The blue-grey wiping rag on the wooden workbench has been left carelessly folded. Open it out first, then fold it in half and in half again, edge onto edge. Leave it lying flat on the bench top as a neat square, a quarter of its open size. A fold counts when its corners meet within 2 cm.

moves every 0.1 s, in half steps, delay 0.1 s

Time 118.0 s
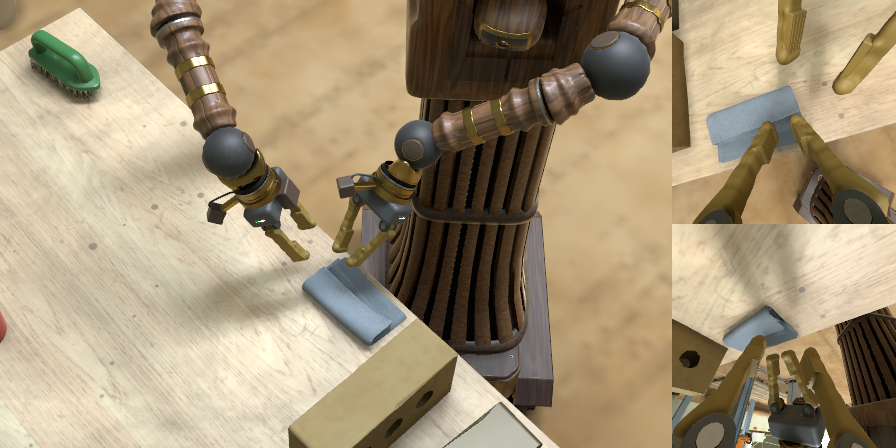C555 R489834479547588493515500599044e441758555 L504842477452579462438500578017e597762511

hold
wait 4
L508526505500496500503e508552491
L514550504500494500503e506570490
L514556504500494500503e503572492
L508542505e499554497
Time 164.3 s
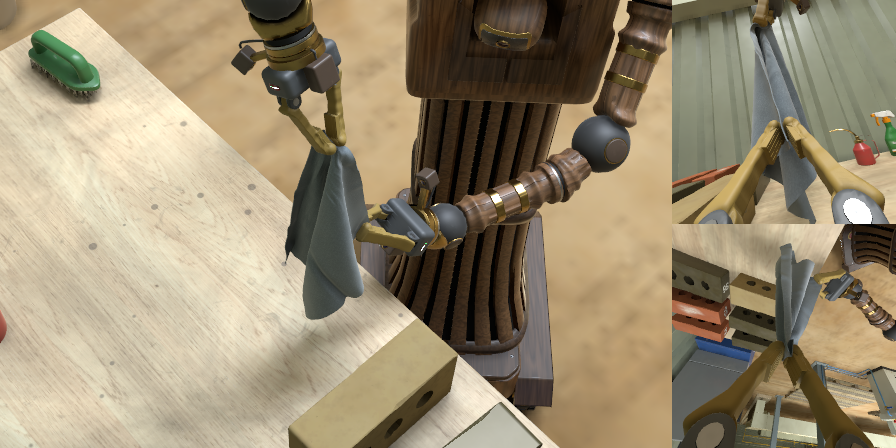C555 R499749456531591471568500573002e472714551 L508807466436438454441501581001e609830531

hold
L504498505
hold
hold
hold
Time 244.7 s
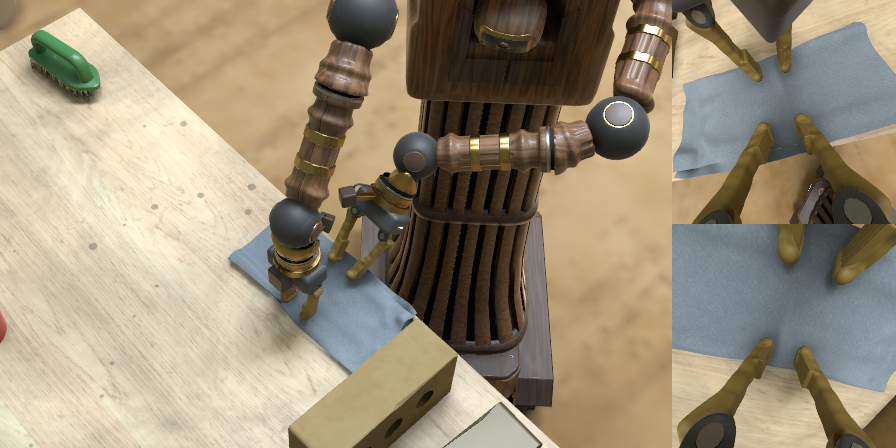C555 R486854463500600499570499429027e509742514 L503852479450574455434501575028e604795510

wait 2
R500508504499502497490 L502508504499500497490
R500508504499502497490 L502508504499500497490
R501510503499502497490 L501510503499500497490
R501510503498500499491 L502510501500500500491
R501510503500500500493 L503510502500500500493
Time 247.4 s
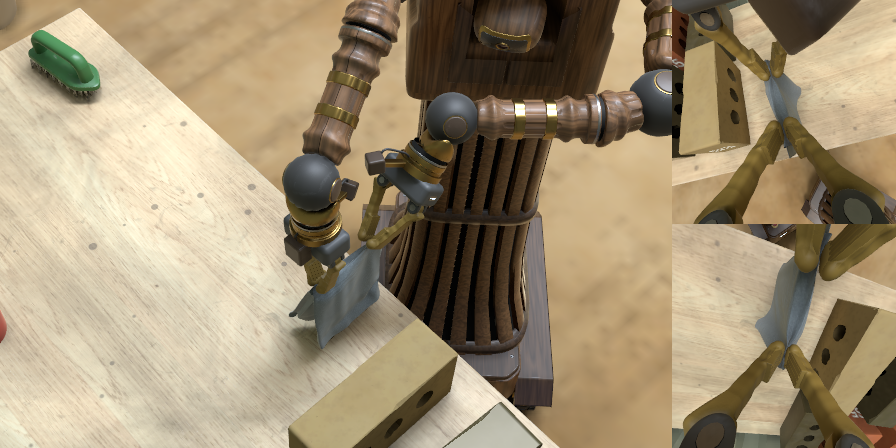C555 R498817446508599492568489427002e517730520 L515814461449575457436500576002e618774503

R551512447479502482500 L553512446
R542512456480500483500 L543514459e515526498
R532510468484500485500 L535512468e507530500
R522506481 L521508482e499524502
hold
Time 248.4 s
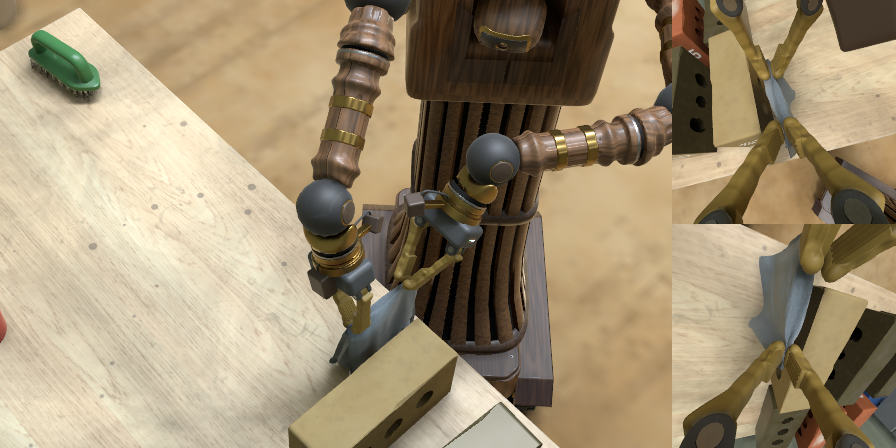C555 R508820434520595478564470430002e514734518 L525817450449574457436500577002e624777502

hold
hold
hold
hold
hold
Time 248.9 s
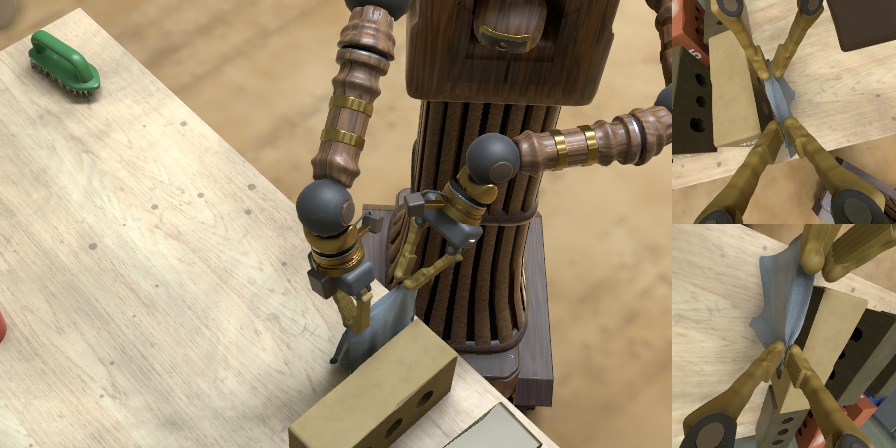C555 R508820434520595478564470429002e514734518 L525817449449574457436500577002e624777502

hold
hold
hold
hold
hold
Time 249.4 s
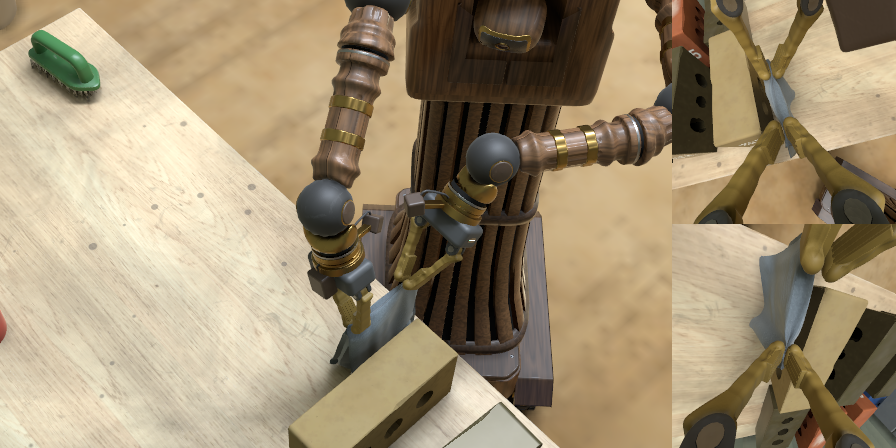C555 R508820434520595478564470429002e514734518 L525817450449574457436500577002e624777502

hold
hold
hold
hold
R501490506 L501492506
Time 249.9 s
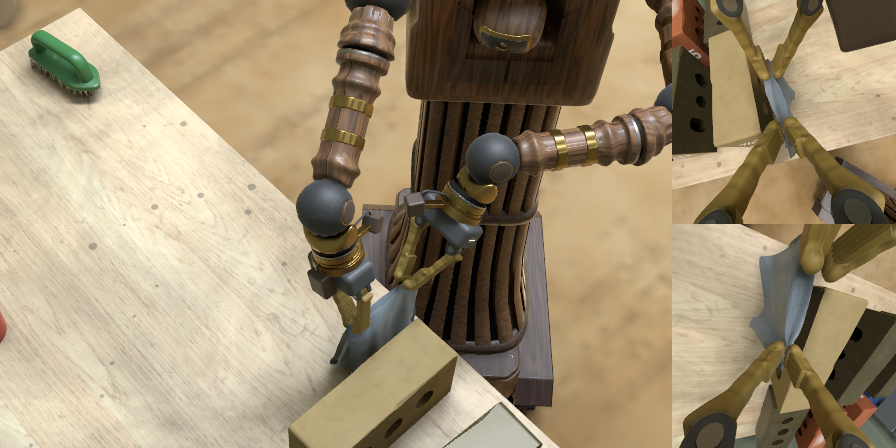C555 R508820434520595478564470429002e514734518 L525817450449574457436500577002e624777502

R501484506 L501486506
R501480506 L502480504
R501480506 L502480504
R500484504 L502486504
L501492506
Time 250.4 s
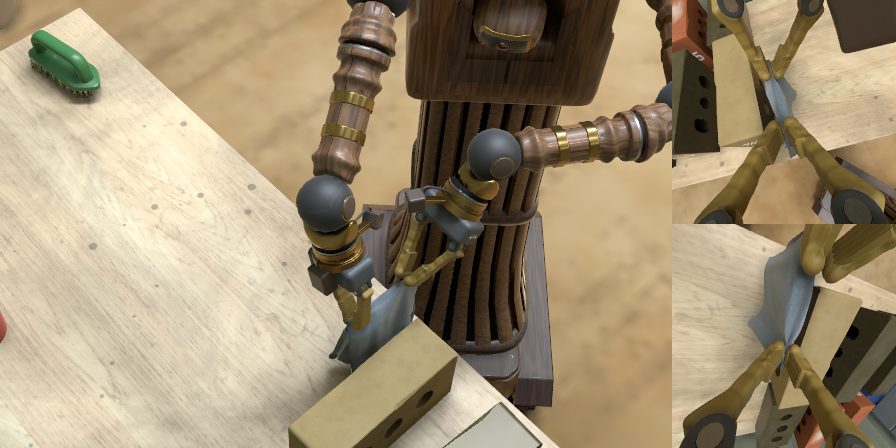C555 R508817434520595478564470429002e515733519 L525814449449574457436500577002e624775502

hold
hold
hold
hold
hold
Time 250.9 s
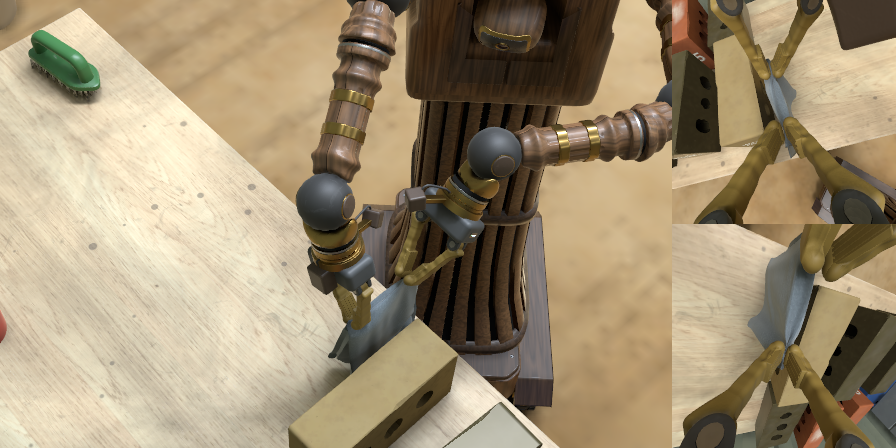C555 R508816434520595478564470429002e514733519 L525814449449574457436500577002e624775502

hold
hold
hold
hold
hold
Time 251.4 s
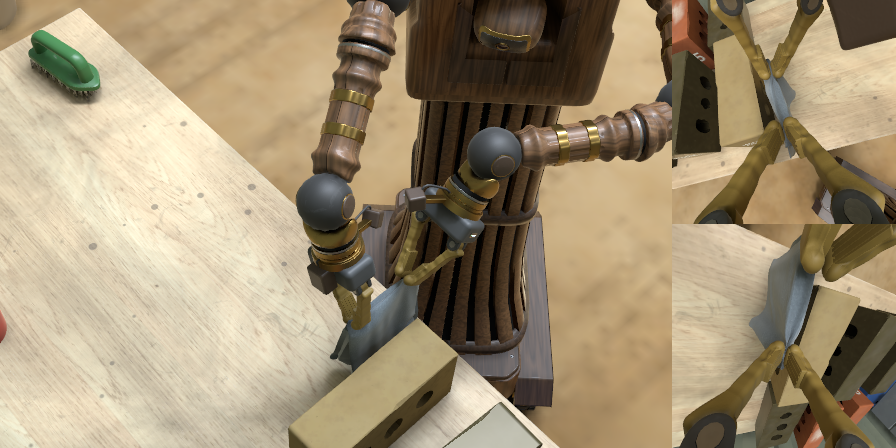C555 R508816434520595478564470429002e514733519 L525814449449574457436500577002e624775502

hold
R478506531 L478506531
R456516555 L456518555
R435532575 L436534578500502500500e444528509
R428548582 L430550583500504500500e442542513
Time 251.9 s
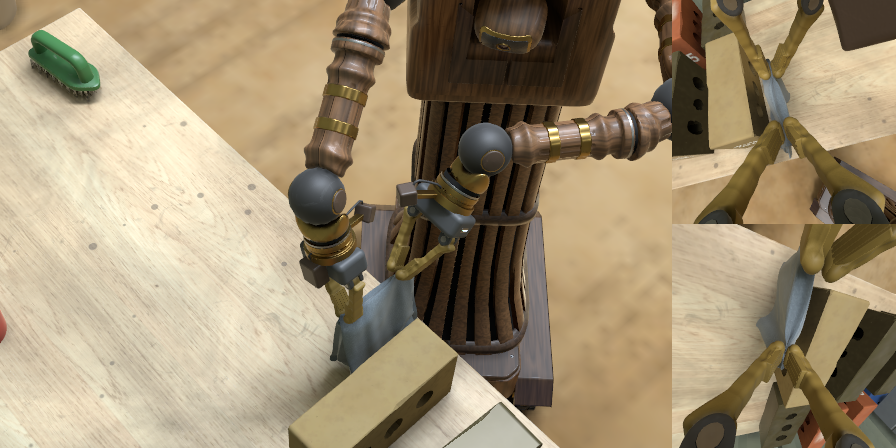C555 R503819440521595478564470430002e511729521 L519816455449574457436500577002e620775503

R432570580 L433570583500508500500e443556516
R437586576e431536485 L439586577500510500500
R441598574e415548484 L441598574500512500500
R443600570e402558487 L445602572500512500500
R446596565500502500500e403566488 L450598568500512500500
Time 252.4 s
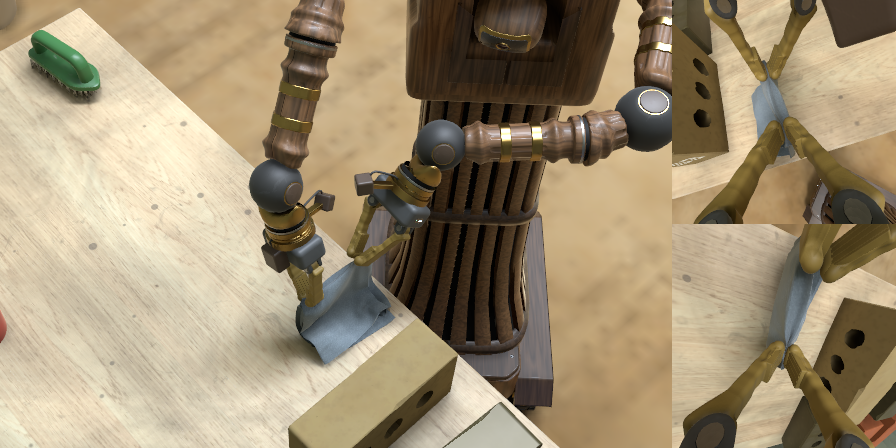C555 R489837455521595478564470430002e495729523 L506834471446574461442500581002e610786506

R451588561500504500500e417568489 L455590564500512500500
R458572554500506500500e435564490 L462574556500510500500
R464556548500506500500e452556490 L468556551500510500500
R472534539 L475536539500508500500
R479520529 L482520531500506500500
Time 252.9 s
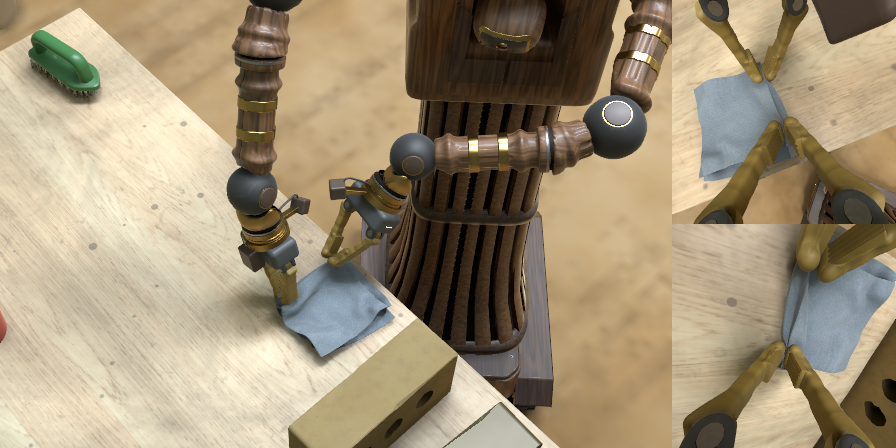C555 R481852465520595477562470428002e478736526 L497849481443574465448500585002e603795510

L490510520
hold
hold
hold
R497496508501502498510 L500496507498502499509
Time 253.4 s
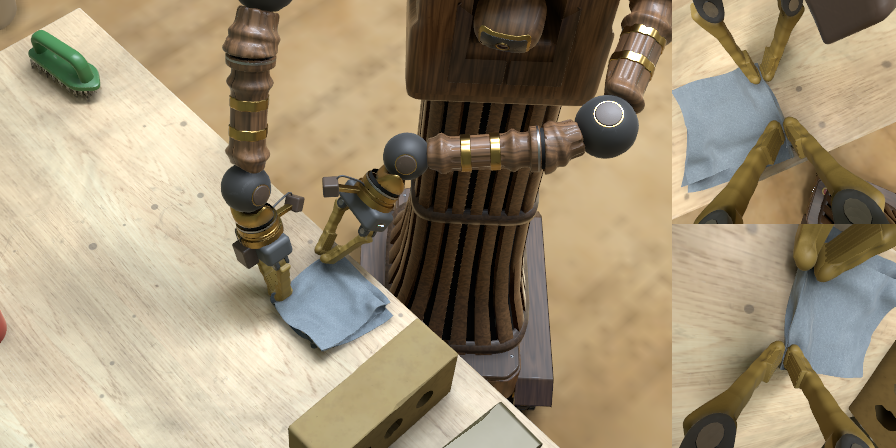C555 R479853467520595477562470427002e477737526 L495851483442574466449500586002e601796511

R494494510501502498516 L498496511498502499516
R491492513 L496494514
R491488513499500502500 L496490514501500498500
R492472512 L497472512
R496456507 L499456509
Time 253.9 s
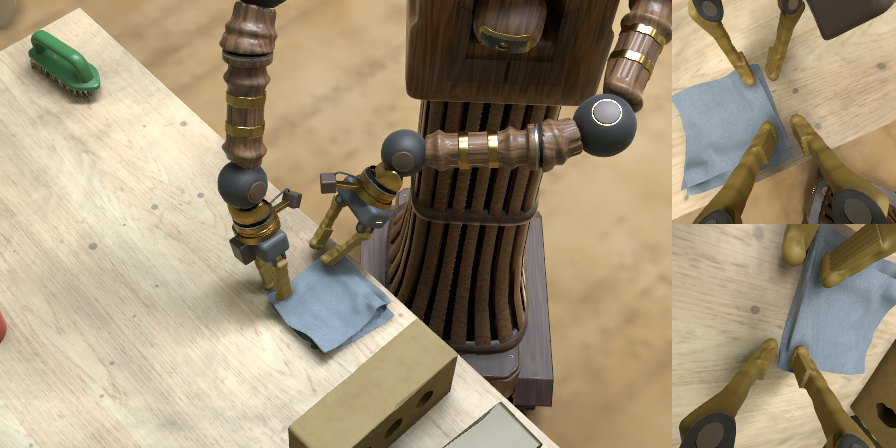C555 R478851469520595477561470427018e476735528 L494849484443574466449501586018e600795511

R500452500500508500500 L510456504500500500500
R506460494501518498500 L521468497
R510466488502530497500 L535478489499502502500
R515466481503538495503 L545482486501502503497
R517464477505544496503 L549484484e551502483
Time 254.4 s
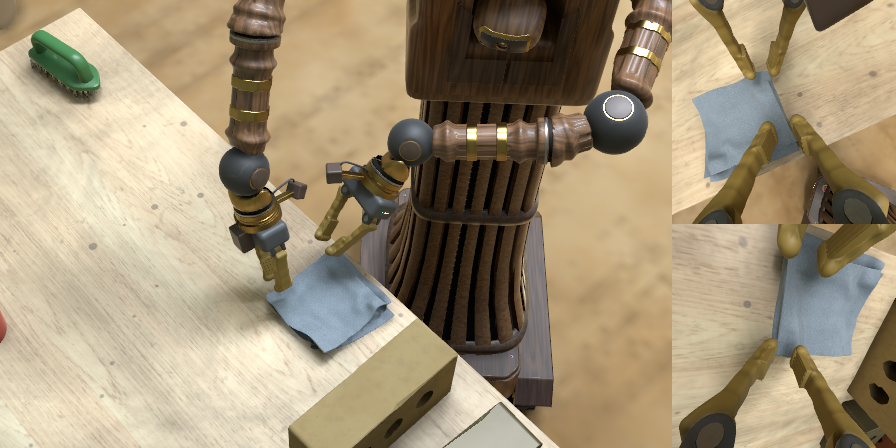C555 R479843466518595476550470419021e481729529 L499842482442574466450500587015e605790508

R518466476505546496500 L550486482499502502500e552504486
R518470476503546495500 L546492480499504502500
R517476477503544495500 L543496480
R515482476503544495500 L540502483500504500500
R515484476503544495500 L538504482
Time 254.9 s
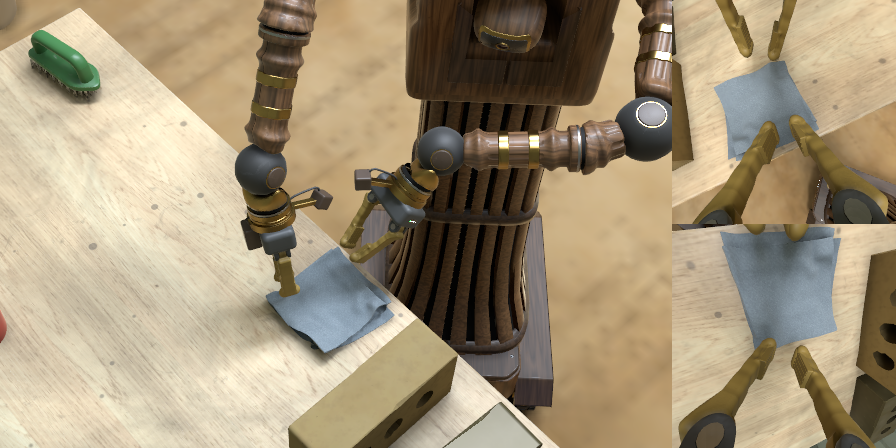C555 R483838461513596474520472406021e493726526 L508841478440573467452500588015e615790505

R516486475502546497500 L536506480500504500500
R515488476502546497500 L536506480
R515488476504544498500 L539506480
R515488476503544495500 L538506482500504500500e527512498
R516488475503544495500 L537508479
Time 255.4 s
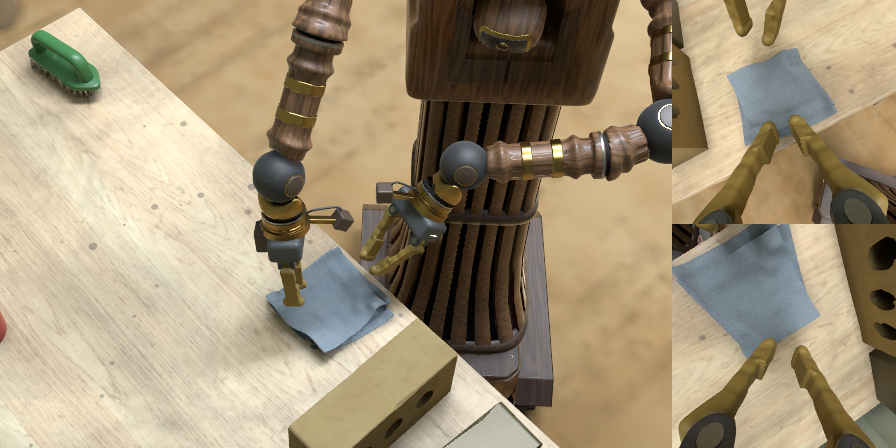C555 R486835455507596473488474404021e505727523 L516842472439573468454500589015e623790504

R516488475503546495500 L537508479500504500500
R516488475503546495500 L536508480
R518488476503546495500 L539508480498504499500
R518488476503544495500 L538506482
R516488479504544498500 L536506480499504502500
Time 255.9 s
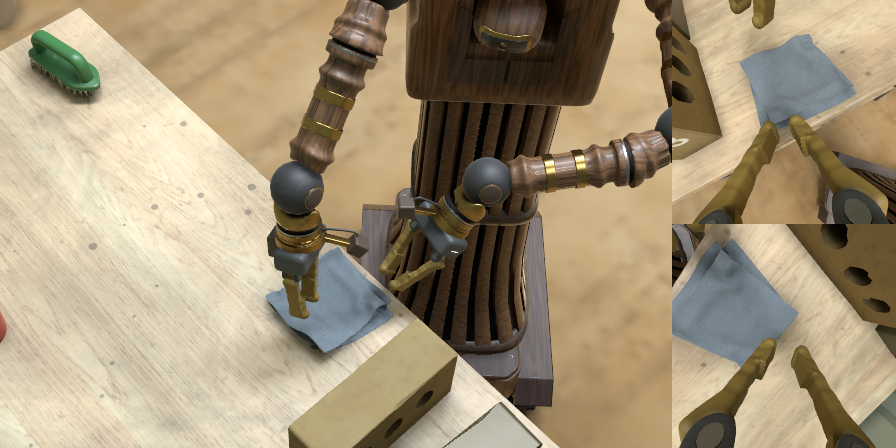C555 R490833449502597475456478413021e517731520 L523844467438572469456500590015e630790503

R513488480502538497500 L531506484
R511490486502532497500 L526506488500502500500
R507492493501520498500
R503496499 L508500503
hold
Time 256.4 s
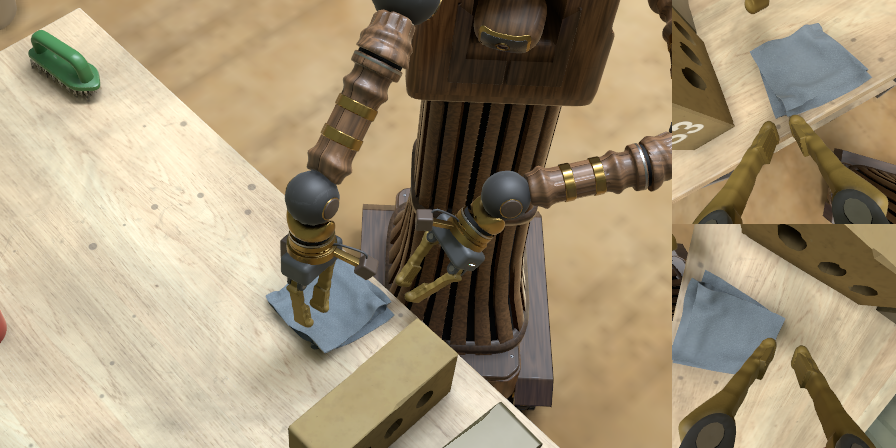C555 R492832445498597477439481423021e524735518 L528845463437572470457500590015e634790503

hold
hold
R501498506499500497500 L500500507492506497500
R504500505499502494500 L500502507484512495500
R506500506500502493500 L499502509475520491500e487508501
R507500504501504491500 L498502511469524489500
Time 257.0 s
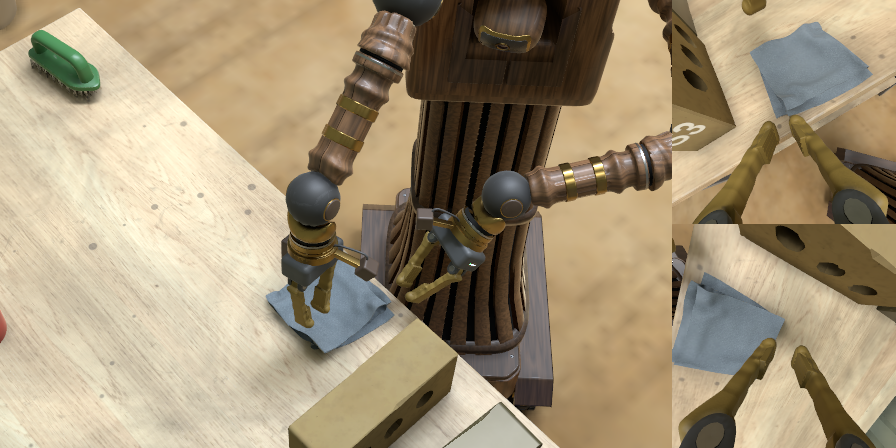C555 R492832445500597477438481423021e523735518 L528845463437571469461506592015e634789503

R508500505502504489500 L496502510464526489500
R510502506502504489500 L497504508464528489500
R510502506502504489500 L497504508464528489500
R510500506502504489500 L498504511465528487503
R508500505502504489500 L498502511463528488500
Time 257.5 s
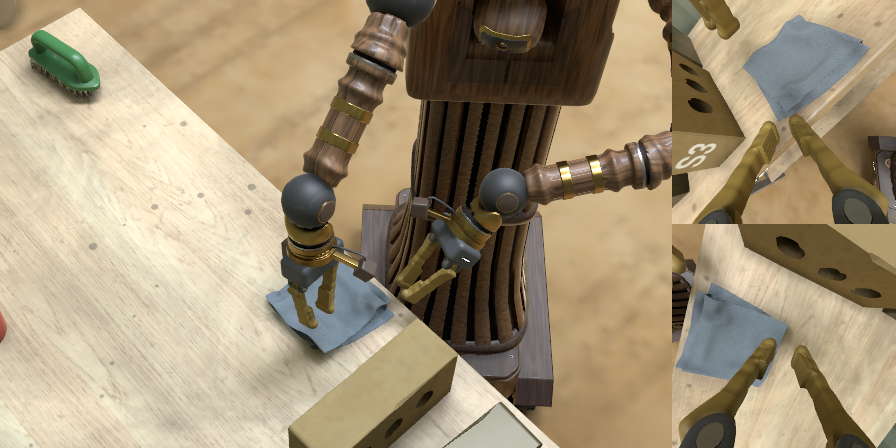C555 R494833445506597478435487425021e521735518 L527846464436568464480531593015e634789503

R508500505502504489500 L496502510463528488500
R508502505502504489500 L496502510464528489500
R511502505502504489500 L497504508465528487500
R511502505502504489500 L497504508465528487500
R511500505500506488500 L497504508463528488500
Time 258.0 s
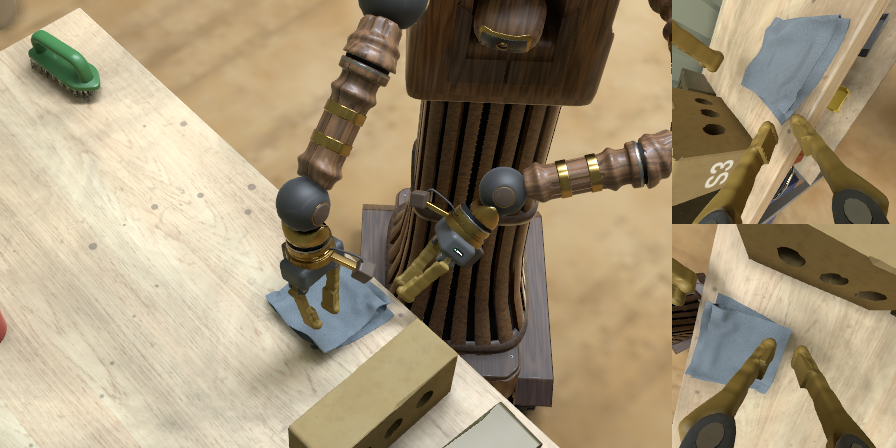C555 R496833445512597480432493427021e519736517 L526846464434563459502556583018e634788503

R508500505500506488500 L496504510463528488500
R508500505500504488500 L496504510464528489500
R508500505502504489500 L496504510464528489500
R508500505502504489500 L496504507464528489503
R510500506502504489500 L494506506464526489500
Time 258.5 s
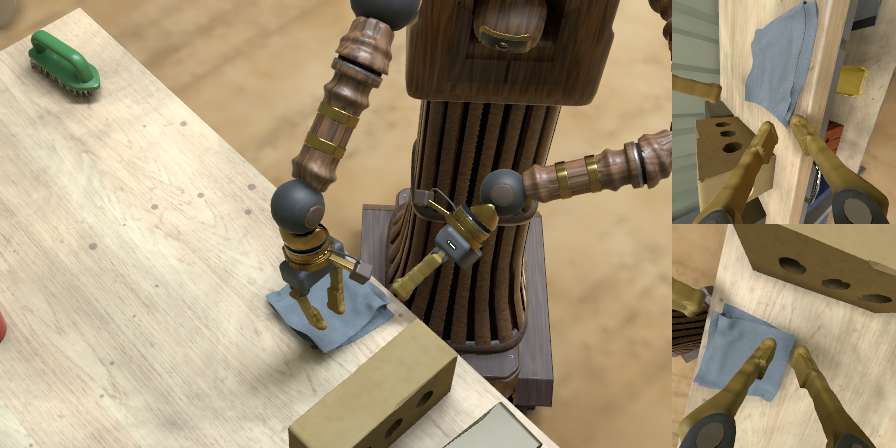C555 R498834445519596481430500429021e516737517 L525846464430557457522575563018e634788503

R510500506502504489500 L491508506463528488500e486516503
R511502505502504489500 L487510506464528486500e481524504
R511502505502504489500 L483512504465528487500e480528506
R511500505502504489500 L483512504469524489500e481528507
R508500505 L488510504474518493500e480528506
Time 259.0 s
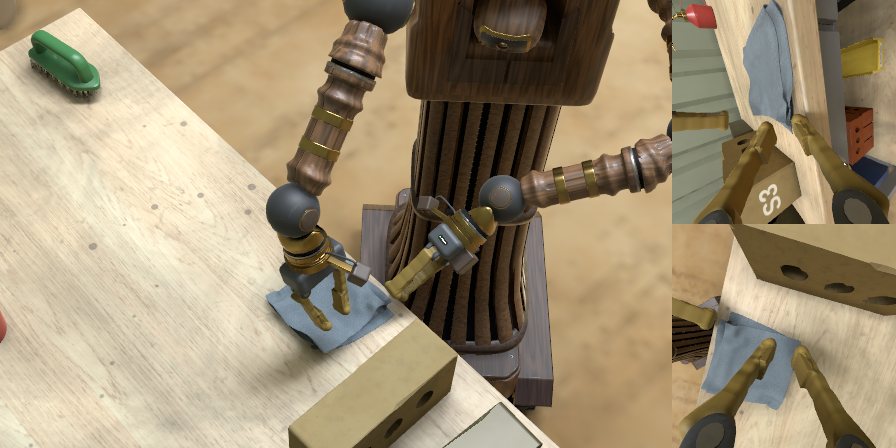C555 R500834446526595482428507431021e514737516 L523848464426552457539585536021e633793504

R504498505500502496500 L492506505483512496500e485518505
Le485508502
hold
hold
hold
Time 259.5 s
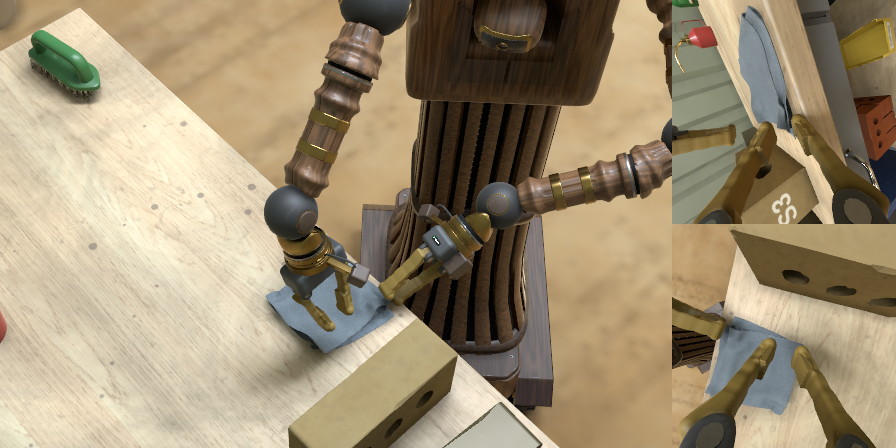C555 R501835446528594482427509432021e513738516 L521849464424550457543587524021e633795505

L496502502
L493502500e476506501
L487502499e475508503
L487500499e475506503
L488498497e471498501
L488498497e469492499
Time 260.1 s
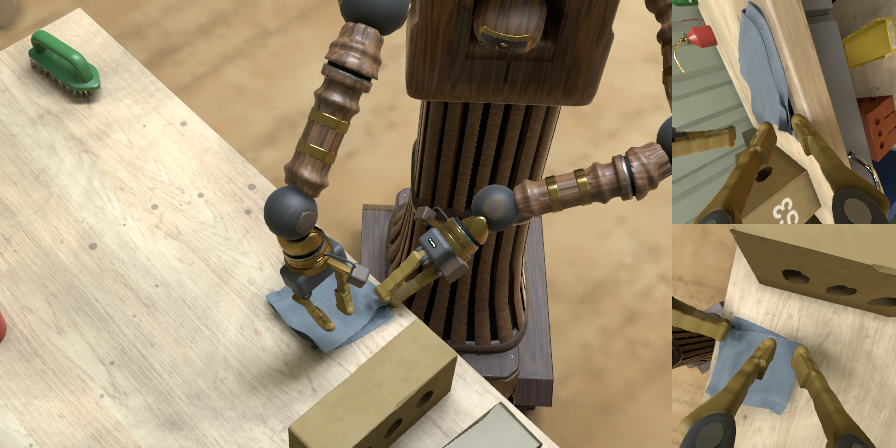C555 R501835446528594482427509432021e513738516 L519850463424550457543587525021e630797505

L489496498e471488498
L490494501e475486498
Le479488499
hold
hold
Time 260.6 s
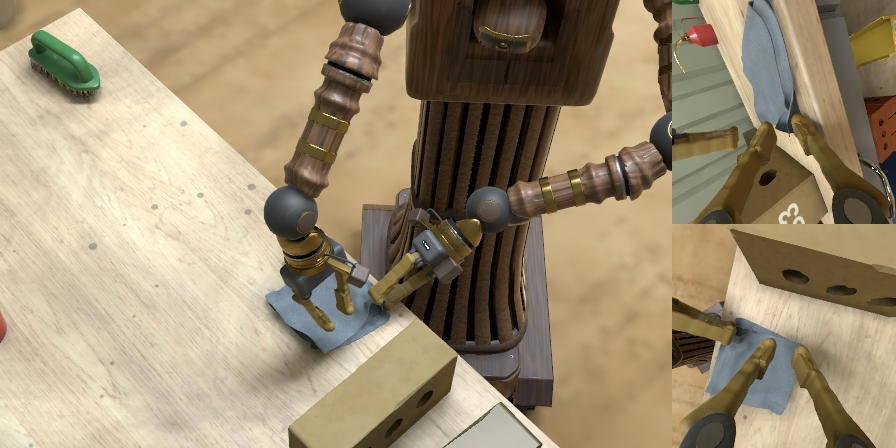C555 R501834446528594482427509432021e513738516 L517849462424550457543587524021e628796505

hold
L497504508508502484500
L498508511517502470500
L497504508520500465500
L504506509517498470500
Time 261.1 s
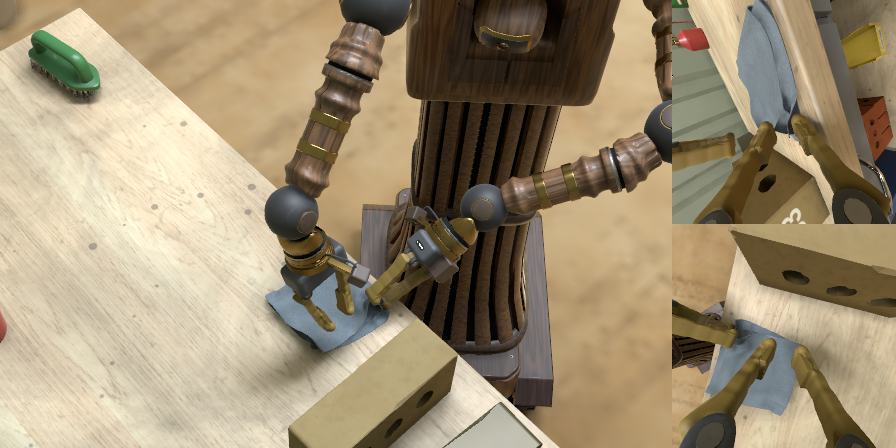C555 R501835446528594482427509432021e513738516 L516849462430561462553579530021e621783503

L507504512513500475500
L510504514512500477500e414418523
L507500512510500480493e419434526
hold
L508504521503500492491
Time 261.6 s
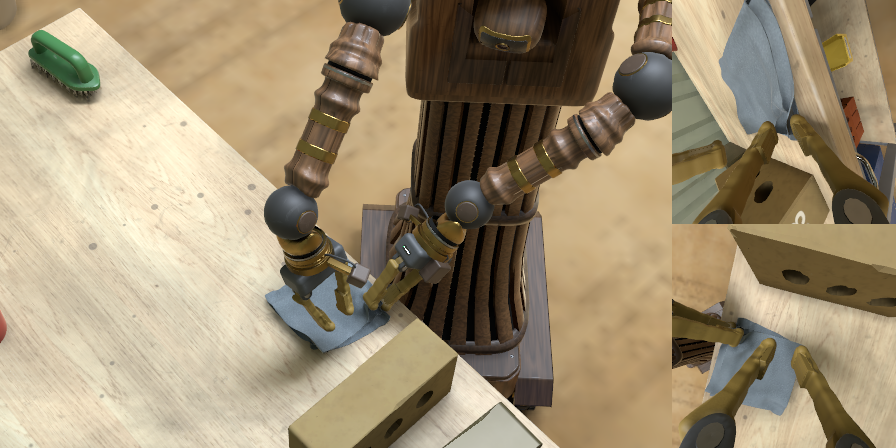C555 R501835446528594482427509432021e513738516 L515849461440573467564568536014e605764507

L514508523e505524496
L517512522501500498495e516538489
L515512521500500500500e525542487
L512510522e524540489
Le521540490
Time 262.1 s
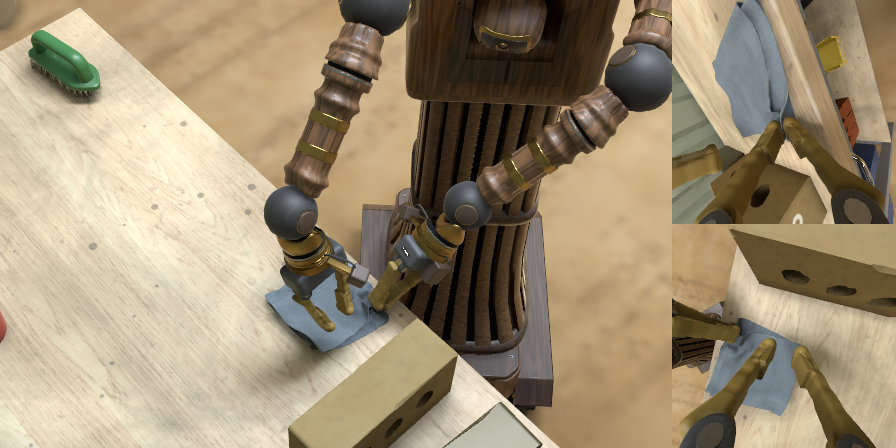C555 R501834446528594482427509432021e513738516 L516851461441574468565567536001e606765507

L510502518499498502500
L510500518495498508500
L507494514489498517500
L506488516487500525500
L507484514483500530500
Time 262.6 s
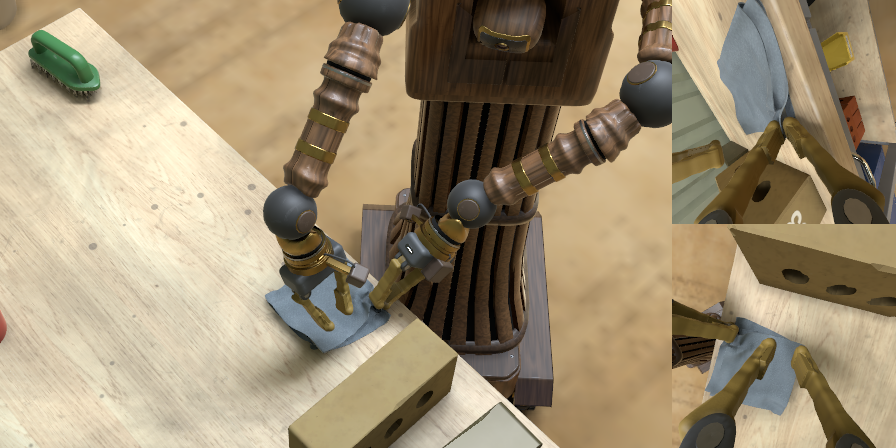C555 R501835446528594482427509432021e513738516 L517850462436568464559574533001e616774504

L506476509481500533500
L506474506480500535500
L510478504482500531500e553610517
L507488504487500520500
L504494505492500512500
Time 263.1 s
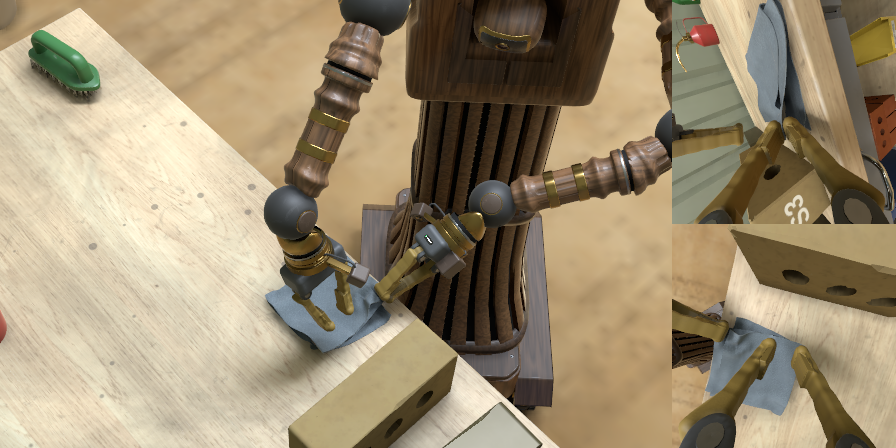C555 R501834446528594482427509432021e513738516 L519845462424548456541588524002e631796505

hold
hold
hold
hold
hold
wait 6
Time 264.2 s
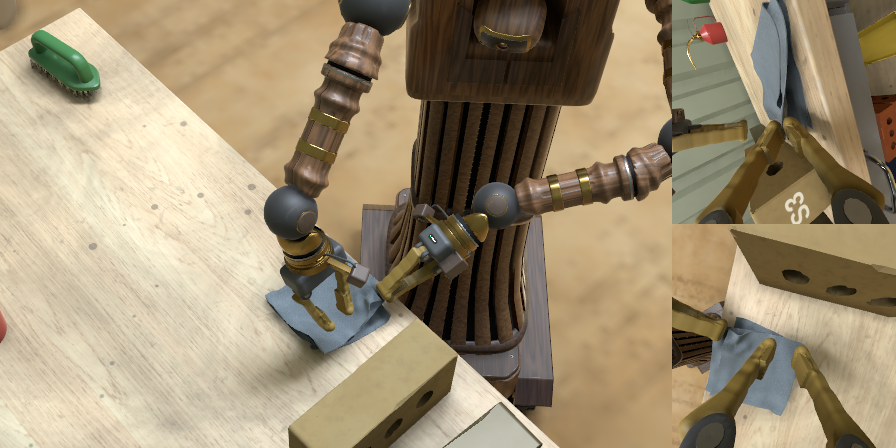C555 R501835446528594482427509432021e513738516 L518845462422545456539589522002e632798505

hold
hold
hold
hold
hold
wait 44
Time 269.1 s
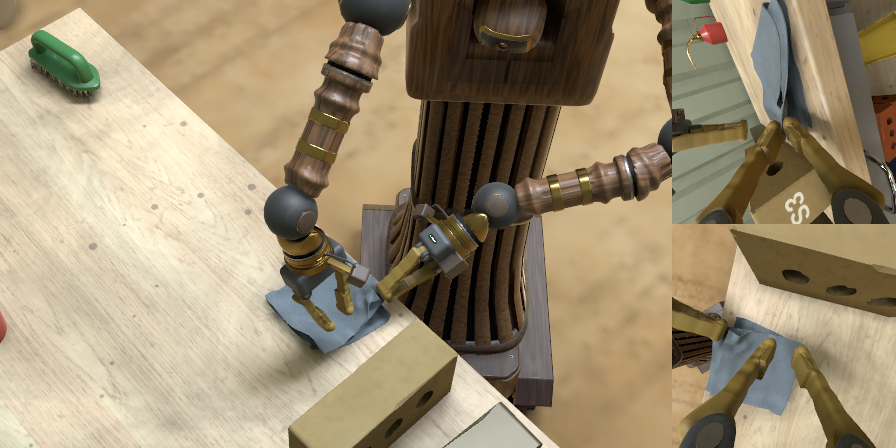C555 R501835446528594482427509432021e513738516 L518845462422545456539589522002e632798505

hold
hold
hold
hold
hold
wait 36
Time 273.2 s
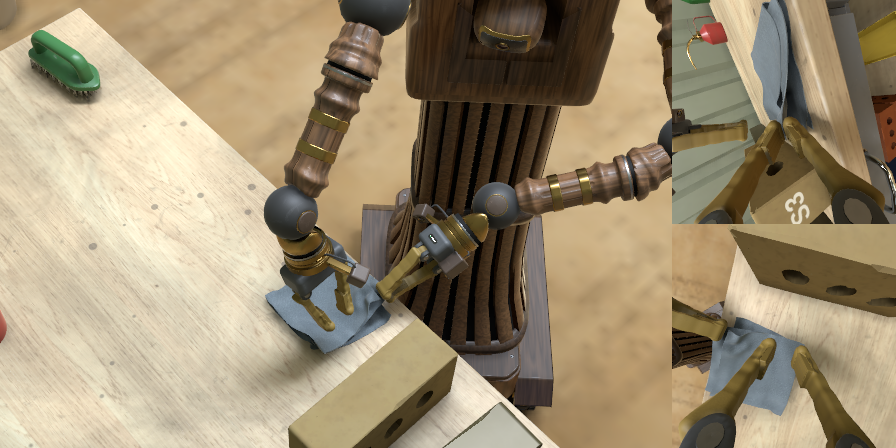C555 R501835446528594482427509432021e513738516 L518845462422545456539589522002e632798505

hold
L502502501
L504502498499500502500e491510504
L504502493498500503500e491518506
L505504492497500505500e495522508
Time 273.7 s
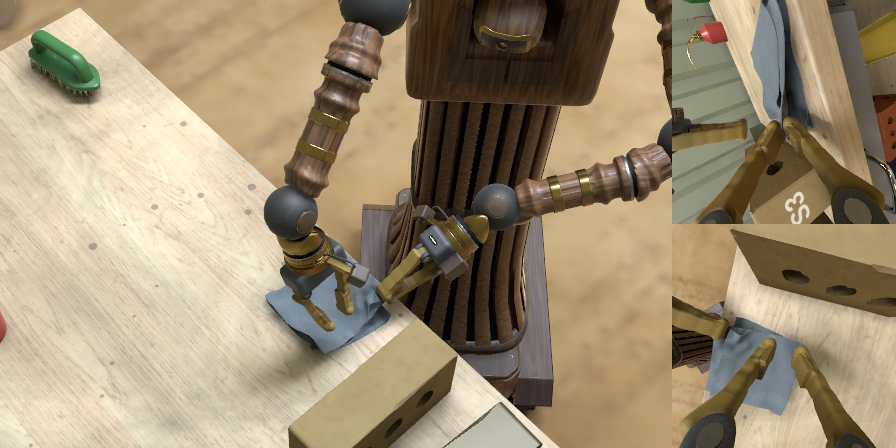C555 R501835446528594482427509432021e513738516 L519845461422544456539590522002e633800506

L505508492497500505500e492524509
L506514494497500505500e491526511
L504518498e486526510
L504518500e486520507
hold
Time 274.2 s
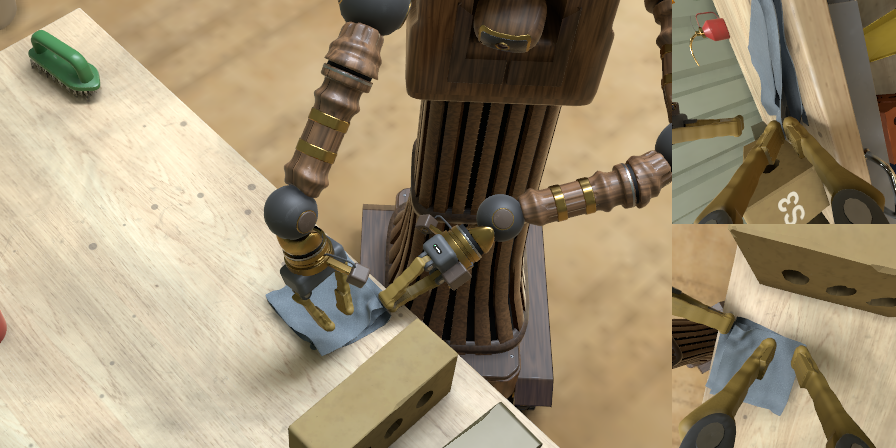C555 R501835446528594482427509432021e513738516 L520848459421541455536591520002e633806509

L501506506
hold
hold
hold
hold
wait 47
